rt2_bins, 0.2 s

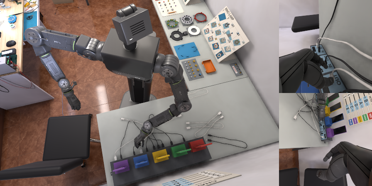R 337 -341 1039, 39 -18 -90, 42 91 0, 15, tips 13 20 105, 13 59 105, 6 37 62, -8 34 55, -18 33 50. L 460 153 832, 65 36 -67, -49 87 0, 15, tips 12 -20 104, 13 -59 106, 5 -37 62, -8 -34 55, -18 -33 50. Base. Camera 537 181 2103, -36 -11 -93, -26 97 -1

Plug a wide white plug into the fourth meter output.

0 128 128 128 128 128 128 206 128 128 128 128 128 128 128 128 128 128 128 128 128 128 128 101 133 138 126 130 113 209 128 128 128 128 128 128 128 128 128 128 128 128 128 128 128 128 128 128
